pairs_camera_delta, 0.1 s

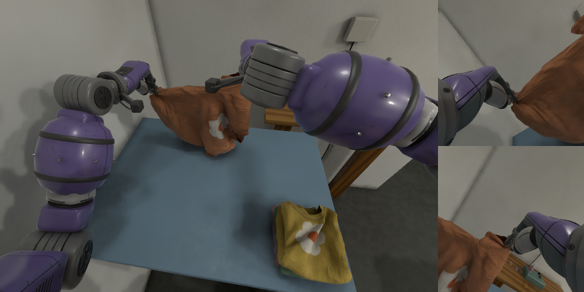R 66 -166 468, 3 16 99, 6 -99 16, 0, tips 13 51 121, 23 50 126, 3 47 125, -13 47 122. L -190 -160 556, 11 17 98, -16 98 -15, 0, tips 12 -49 121, 21 -46 124, 3 -49 126, -13 -47 122. Base. Head 8 48. Camera 545, 0 -67 -74

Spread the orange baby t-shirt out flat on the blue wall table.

R: position x=-7 y=+22 z=-4 rotation rx=-1.5 ry=+0.0 rz=+0.0 grip=+1 thumb thumb_x=+7 thumb_y=+31 thumb_z=-22 index index_x=-5 index_y=-28 index_z=-16 middle middle_x=+3 middle_y=-13 middle_z=-7 ring ring_x=+0 ring_y=+0 ring_z=+0 | L: position x=-7 y=+20 z=-1 rotation rx=-1.5 ry=-0.3 rz=-0.3 thumb thumb_x=+9 thumb_y=-34 thumb_z=-23 index index_x=-4 index_y=+23 index_z=-14 middle middle_x=+3 middle_y=+15 middle_z=-9 ring ring_x=+0 ring_y=+0 ring_z=+0 | base forward=+0 left=+0 turn_left=+0.0
